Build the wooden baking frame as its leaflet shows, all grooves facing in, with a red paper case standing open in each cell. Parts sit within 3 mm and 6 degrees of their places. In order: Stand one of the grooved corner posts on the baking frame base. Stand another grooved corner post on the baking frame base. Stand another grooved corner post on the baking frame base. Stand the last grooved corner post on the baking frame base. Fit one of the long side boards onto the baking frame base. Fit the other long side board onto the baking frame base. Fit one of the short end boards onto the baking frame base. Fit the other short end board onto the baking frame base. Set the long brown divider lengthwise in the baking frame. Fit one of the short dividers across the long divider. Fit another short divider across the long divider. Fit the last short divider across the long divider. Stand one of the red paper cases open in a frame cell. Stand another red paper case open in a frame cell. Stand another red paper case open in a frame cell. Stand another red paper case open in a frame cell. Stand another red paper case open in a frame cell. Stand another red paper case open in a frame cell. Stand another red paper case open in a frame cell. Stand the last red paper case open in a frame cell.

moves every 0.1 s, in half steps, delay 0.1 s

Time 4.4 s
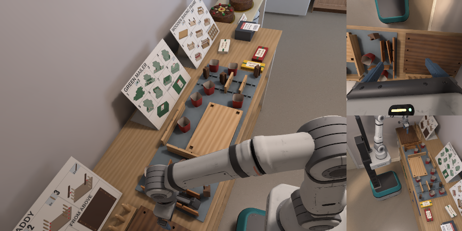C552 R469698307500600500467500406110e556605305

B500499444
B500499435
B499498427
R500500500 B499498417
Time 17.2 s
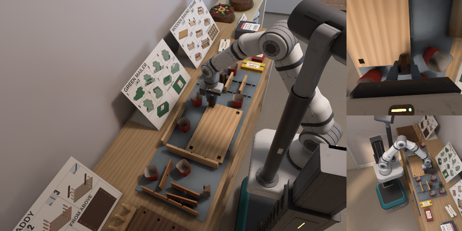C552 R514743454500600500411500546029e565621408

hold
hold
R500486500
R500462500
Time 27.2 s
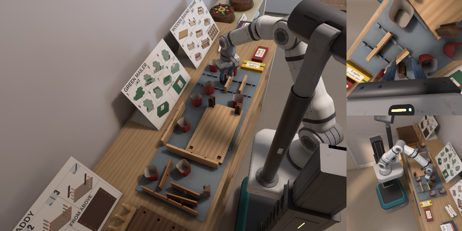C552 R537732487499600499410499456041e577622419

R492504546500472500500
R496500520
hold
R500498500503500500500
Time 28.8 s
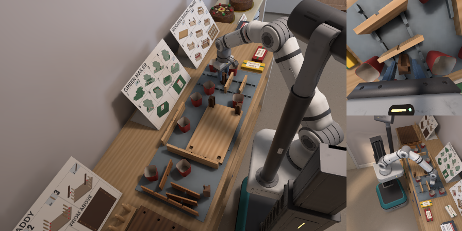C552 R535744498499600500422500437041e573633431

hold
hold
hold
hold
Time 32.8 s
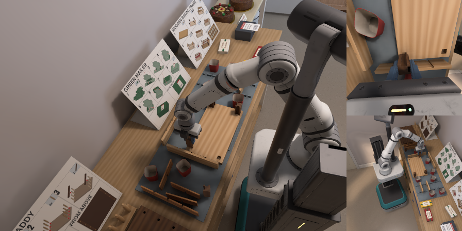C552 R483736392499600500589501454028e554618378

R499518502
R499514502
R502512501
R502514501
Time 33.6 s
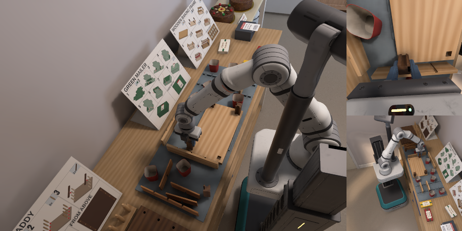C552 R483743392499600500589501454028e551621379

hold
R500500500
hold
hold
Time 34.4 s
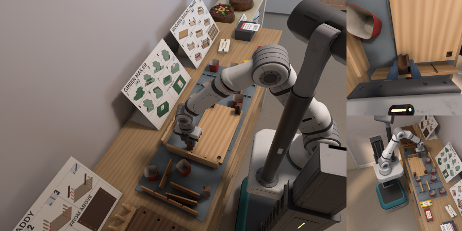C552 R483743392499600500589501454028e551621379

hold
hold
hold
R500490500
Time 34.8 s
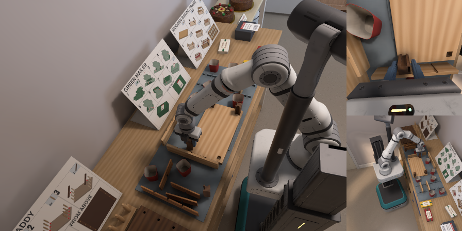C552 R483743392499600500589501454037e550621379

R500470500
R501450498
R504440498500498500500
R518448492500494500500
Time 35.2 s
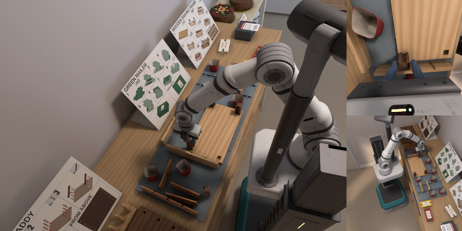C552 R483737392499600500589501454037e554618378

R545468475500486500500
R572488459500478500504
R593506448500474500500
R594514449498474499500
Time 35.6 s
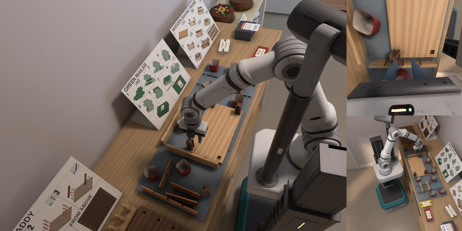C552 R492730387499600500593501463037e564612375

R575514459500478497500
R548510475501484498500
R520506489
hold
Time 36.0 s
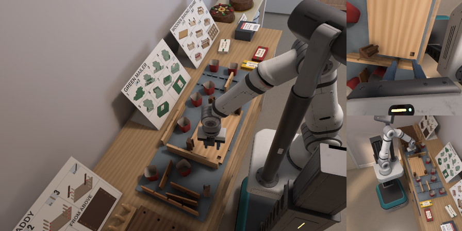C552 R508732379499600500598501478041e575608371

R500500500
hold
B498500500
B492500502
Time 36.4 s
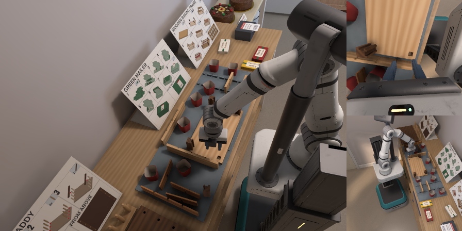C552 R509733378499600500598501479041e575608371

B483500505
B473500509
B465499514
R500500497500500500500 B460499517
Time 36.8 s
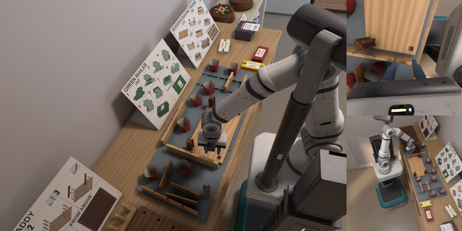C552 R507732372499600500598501479041e573608364

B457499518
B457499519
B460498517
B466498515
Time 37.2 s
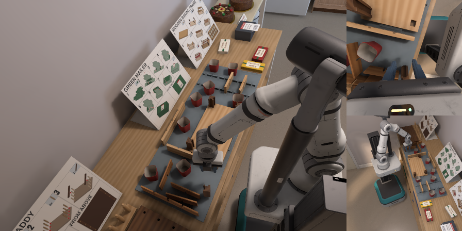C552 R500732350499600500599501483041e567608346

B474498510
B484497504
hold
hold
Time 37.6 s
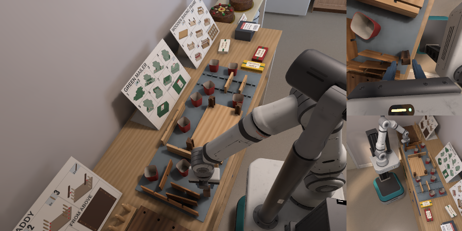C552 R496733336500600500599501486041e563608334

hold
hold
R504514498 B500500500
R507530498
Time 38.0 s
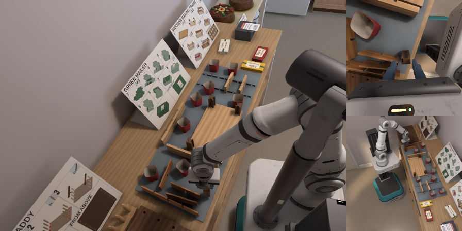C552 R496733336499600500599501486041e562608334

R505538497
R501538498
R500536500
R500532500
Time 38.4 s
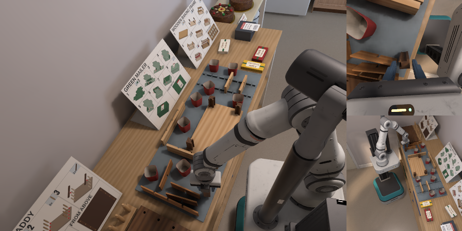C552 R497740336500600500599500486041e557610334

R502520501
hold
hold
R498498499500500500475
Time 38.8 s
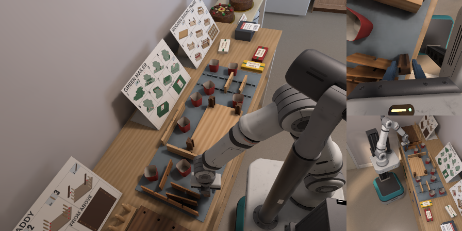C552 R497745336500600500599500486041e554611334

hold
R500500500
hold
hold
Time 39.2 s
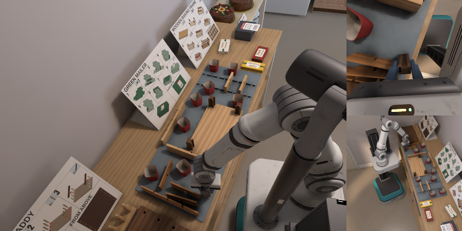C552 R497744336500600500599500486028e554611334

hold
hold
hold
R500476500
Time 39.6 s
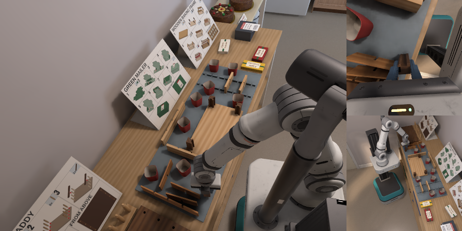C552 R497744336499600500599501486028e554611334

R503454503500502500500
R510442519500506500500
R517440538500510500500
R528442569500516500500
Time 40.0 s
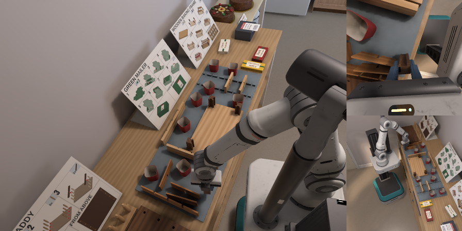C552 R498736337499600500599501484028e561608334

R541444593500522500500
R547448607501524498500
R547454607501526498500
R544464602501524498500
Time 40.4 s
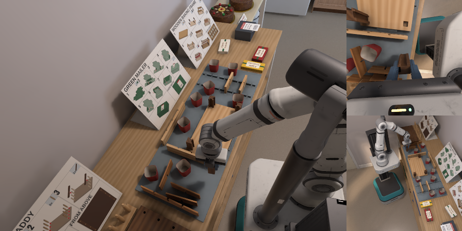C552 R506724356499600499595501470028e575605338

R541476591501522498500
R527498563501516498500
R514522536503508500500
R504552514
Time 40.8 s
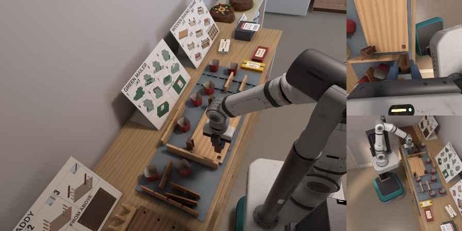C552 R514719374499600499589501455028e580604340

R502570504
R500568500
R500554500
R500532500
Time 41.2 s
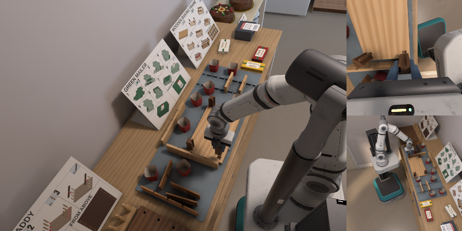C552 R514732376499600500589501454028e572606345

hold
hold
hold
R500510500
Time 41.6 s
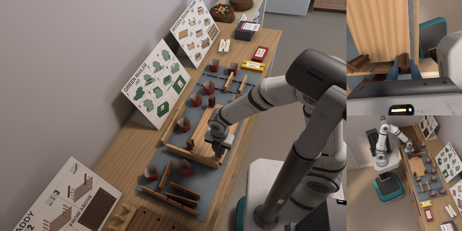C552 R514736376499600500589501454028e569607347

R500520500
R500520500
R500516500
R503518500
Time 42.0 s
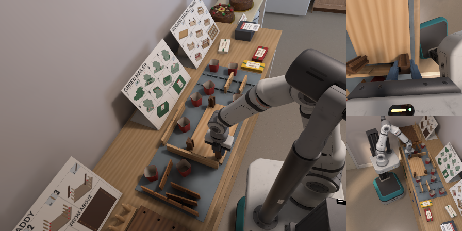C552 R514739376499600500589501454028e566608348

R502522501
R500514500
R500504500
hold
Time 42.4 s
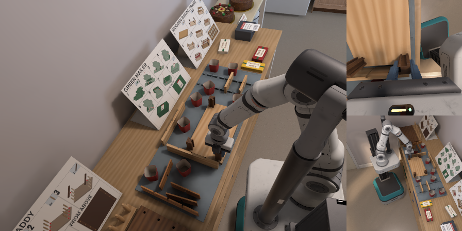C552 R514743376499600500589501454028e564609350

hold
R500500500
hold
hold
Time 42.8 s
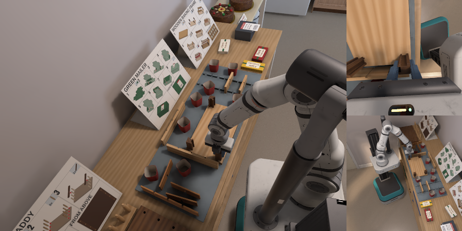C552 R514743376499600500589501454028e564609350

hold
R500500500500500500510
R500500500500500500509
hold
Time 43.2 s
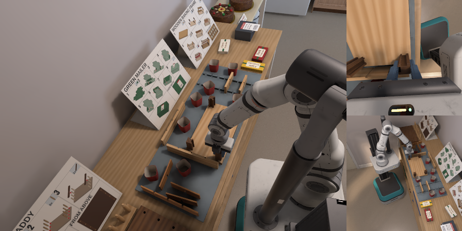C552 R514743376499600500589501454028e564609349

hold
R500492500
R500470500
R500452500500502500500
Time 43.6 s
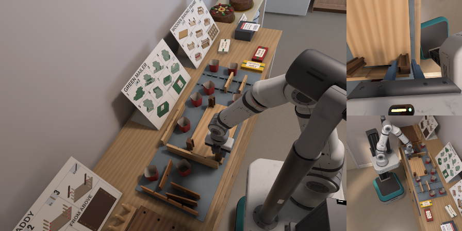C552 R514742376499600500589501454037e564609349

R500442500500504500500
R492446501500512500500
R479458503500530500500
R465474504498550499488
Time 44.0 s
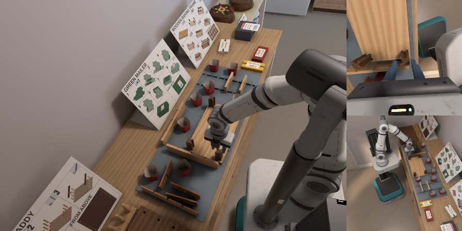C552 R514731376499600501587501450037e572606345

R451488505498570499500
R444496507500584500500
R441500507500590500500
R441502507500590500500
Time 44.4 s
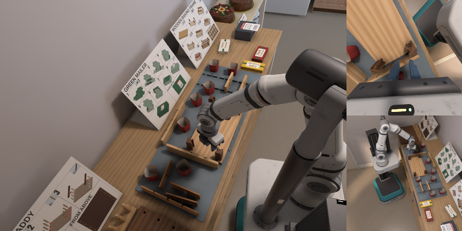C552 R504727377499600500553501415025e567607346

R439502506500590500500
R442504506500586500500
R448508505499580502500
R456516505499566502500
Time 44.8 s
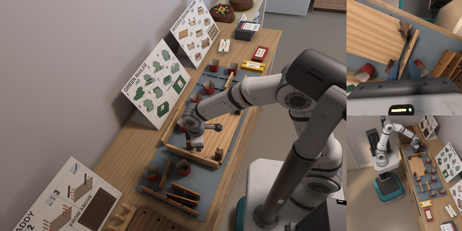C552 R491728379500600500489500401025e558611349

R472528505500544500500
R486538501500522500500
R494544500502508501500
R500540500
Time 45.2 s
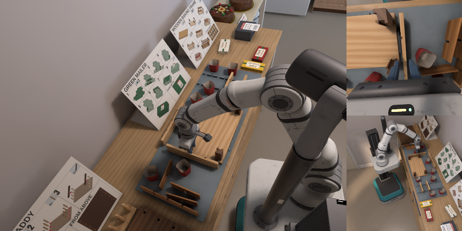C552 R484734379500600500455500411025e550615352

R500522500
hold
hold
hold
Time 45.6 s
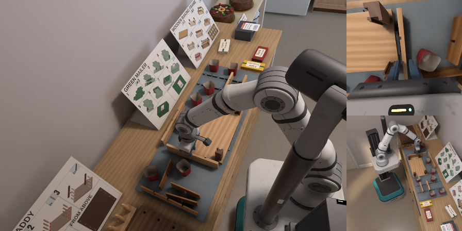C552 R484739379500600500454500411025e547617353

R500516500
R500530500
R500538500
R500538500
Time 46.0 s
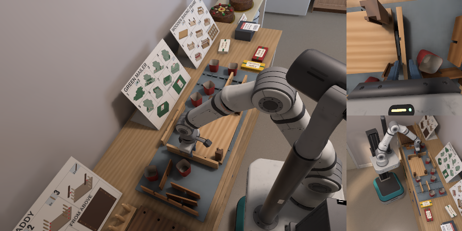C552 R484743379500600500454500411025e545618354

R500536500
R500530500
R500516500499500502500
hold
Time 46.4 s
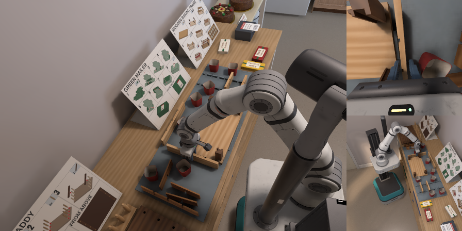C552 R484750379500600500454500411025e541621355

R502500501
R500500500500500500475
R500500500
hold
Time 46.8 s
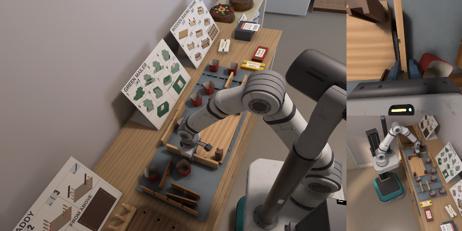C552 R484751379499600500454499411025e541621356

hold
hold
hold
hold
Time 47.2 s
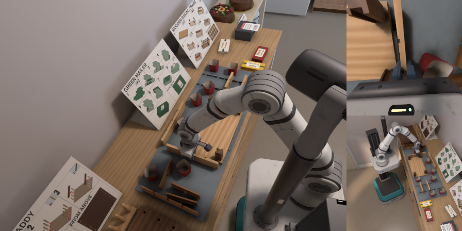C552 R484751379499600500454499411012e541621356

hold
R500476500
R500450500
R501424498
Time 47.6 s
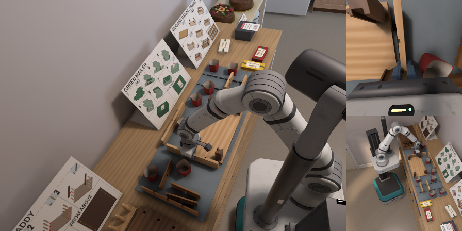C552 R484749379499600500454499411012e542621355

R500410500
R500410500
R502420501500502500500
R504440511500514500500
